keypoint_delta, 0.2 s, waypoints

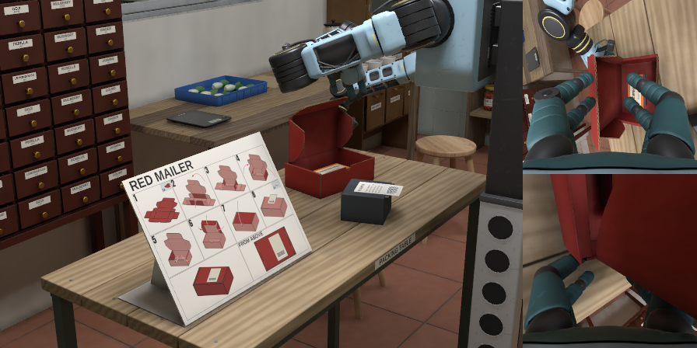R 174 697 2146, -31 83 -46, -63 -55 -55, 45, tips 19 -30 131, 19 31 132, -19 30 131, -19 -31 131. L 229 470 2025, 2 79 61, 54 51 -67, 39, tips 19 28 131, 19 -28 131, -19 -28 131, -19 28 131. Base. Camera 739, 0 33 94, 100 1 0

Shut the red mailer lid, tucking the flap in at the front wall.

R500500500t500500500i500500500m500500500r500500500 L505491506500507485489509491t500500500i500499500m500499500r500500500 B500500500
